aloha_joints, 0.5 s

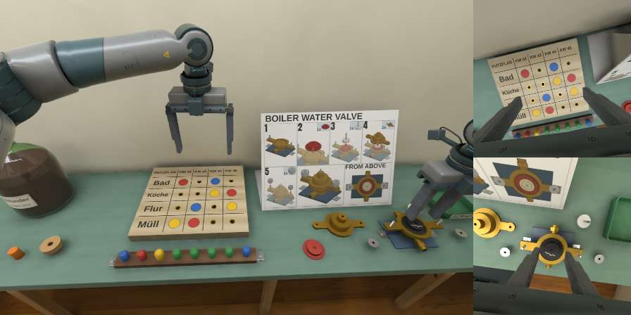R joints 106 73 -109 110 -87 86 31, 518 -470 91, 0 -1 -100, 9 -100 1, 53. L joints 104 27 -91 93 -78 94 -114, 625 114 208, 0 0 -100, 0 -100 0, 128. Torso joints 588. Base. Camera 141 2 565, 78 4 -62, 4 -100 0
[1.812, 0.478, -1.593, 1.620, -1.354, 1.648, -1.992, 1.00, 1.857, 1.269, -1.897, 1.919, -1.518, 1.495, 0.548, 0.41, 0.588, 0.000, 0.000, 0.000]

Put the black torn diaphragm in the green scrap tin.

[1.814, 0.478, -1.592, 1.620, -1.352, 1.650, -1.993, 1.00, 1.857, 1.263, -1.958, 1.917, -1.532, 1.438, 0.548, 0.41, 0.586, 0.000, 0.000, 0.000]
